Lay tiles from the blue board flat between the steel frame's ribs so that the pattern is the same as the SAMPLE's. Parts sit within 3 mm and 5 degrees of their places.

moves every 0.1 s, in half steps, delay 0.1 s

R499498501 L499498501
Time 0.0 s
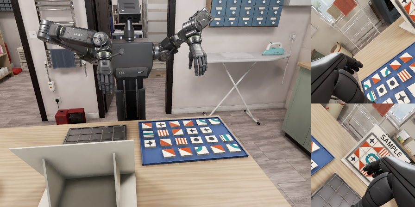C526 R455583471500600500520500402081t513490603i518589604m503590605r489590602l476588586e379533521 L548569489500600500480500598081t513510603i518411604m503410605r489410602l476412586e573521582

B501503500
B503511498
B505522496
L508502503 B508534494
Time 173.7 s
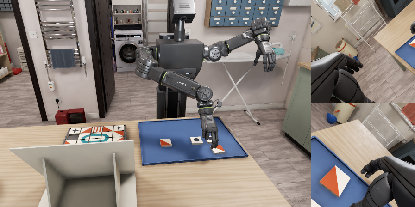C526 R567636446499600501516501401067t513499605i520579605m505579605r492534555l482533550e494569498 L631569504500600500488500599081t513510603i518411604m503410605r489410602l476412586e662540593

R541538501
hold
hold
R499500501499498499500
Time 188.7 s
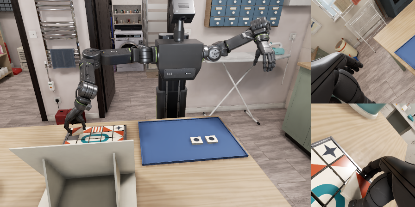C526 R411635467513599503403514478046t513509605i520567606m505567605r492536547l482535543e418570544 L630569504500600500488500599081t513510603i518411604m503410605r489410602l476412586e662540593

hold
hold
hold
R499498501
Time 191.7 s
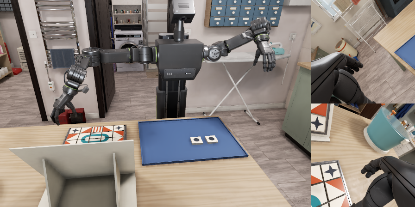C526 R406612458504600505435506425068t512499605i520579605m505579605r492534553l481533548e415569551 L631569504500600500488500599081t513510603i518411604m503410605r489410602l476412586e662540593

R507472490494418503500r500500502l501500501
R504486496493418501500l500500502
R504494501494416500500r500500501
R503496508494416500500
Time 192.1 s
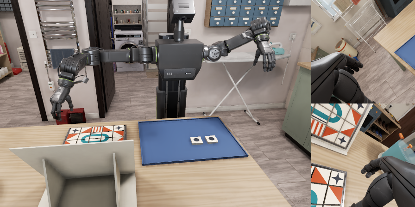C526 R407608456501600503469503405068t512499605i520579605m505579605r492534555l482533549e415569552 L631569504500600500488500599081t513510603i518411604m503410605r489410602l476412586e662540593

R503498514494416500500
R503498517494418500500e504494493
R503498520497418500500e507492484
R503496520497420500500e510486473
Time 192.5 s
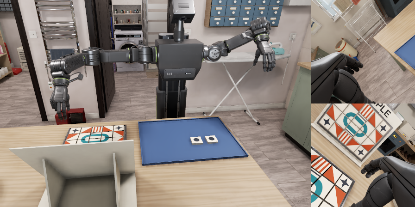C526 R408608458500600501516501401068t512499605i520579605m505579605r492534555l482533550e414570553 L630569504500600500488500599081t513510603i518411604m503410605r489410602l476412586e662540593

R503496517499432499500
R501496513499448499500
R501498507499470499500
R500498506500484500500
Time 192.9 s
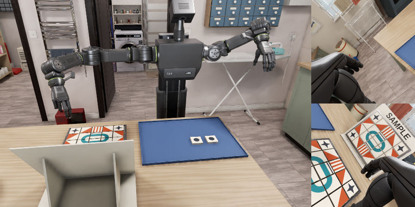C526 R408607460500600500552500415068t512499605i520579605m505579605r492534555l482533550e416568549 L630569504500600500488500599081t513510603i518411604m503410605r489410602l476412586e663540593

R501498504
hold
hold
hold
hold
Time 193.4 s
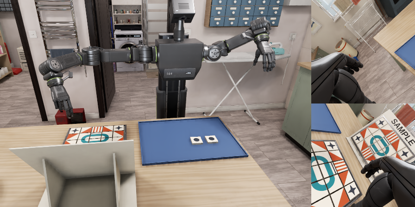C526 R408607461500600500558500419068t512499605i520579605m505579605r492534555l482533550e416568548 L630569504500600500488500599081t513510603i518411604m503410605r489410602l476412586e663540593

hold
R503498503
hold
hold
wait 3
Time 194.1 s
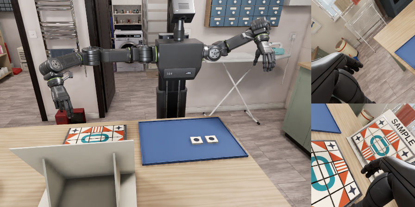C526 R408607461500600500558500419068t512499605i520579605m505579605r492534555l482533550e416568548 L630569504500600500488500599081t513510603i518411604m503410605r489410602l476412586e663540593

hold
hold
hold
hold
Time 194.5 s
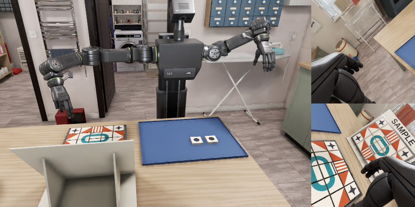C526 R408607461500600500558500419068t512499605i520579605m505579605r492534555l482533550e416568548 L630569504500600500488500599081t513510603i518411604m503410605r489410602l476412586e663540593

done
